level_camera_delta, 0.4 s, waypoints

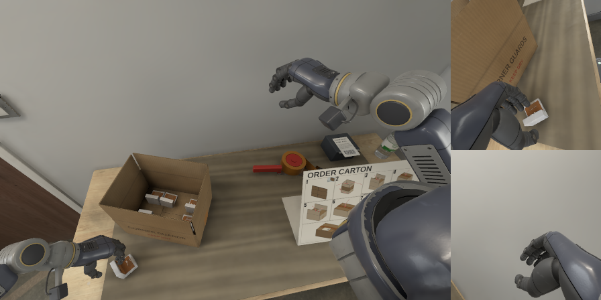R 129 283 407, -33 82 47, -47 -57 67, 25, tips 15 26 124, 21 67 126, 4 66 125, -13 67 121, -27 69 109. L -353 695 118, -7 97 -23, -71 -21 -68, 43, tips 15 -18 124, 21 -76 125, 4 -76 126, -13 -76 122, -27 -79 110. Base. Head -20 50. Camera 800, 0 77 64, 100 0 0

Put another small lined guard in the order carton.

R500500500500500500501t500499500i500500500m500500500r500500500l500500500 L500555502500501500501t500500500i500500500m500500500r500500500l500500500 B500500500 E499500
